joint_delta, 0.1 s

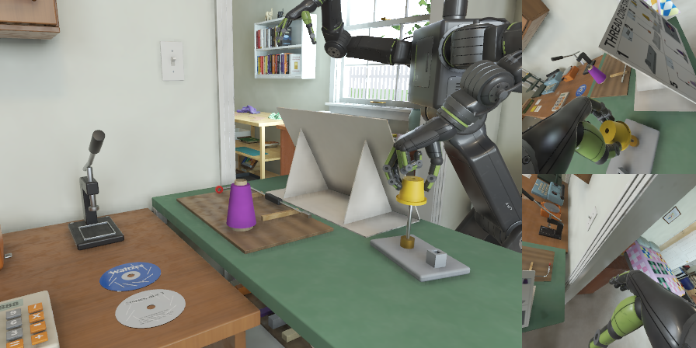R joints 98 29 -52 101 67 -115 58, 483 -127 469, 0 0 -100, 100 0 0, 96, tips 15 -12 123, 21 106 124, 4 106 125, -13 107 122, -28 104 102. L joints 86 124 -105 114 109 -42 -40, 248 510 149, 0 -1 -100, -96 29 0, 36, tips 16 -20 124, 24 -71 125, 6 -71 125, -10 -43 56, -22 -42 51. Torso joints 468. Base. Camera 481 1294 361, 9 -97 -24, -100 -9 -1

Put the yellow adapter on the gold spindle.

L502497488496500508495485t501485497i499507499m501507498r500501500l501500500 B500500500
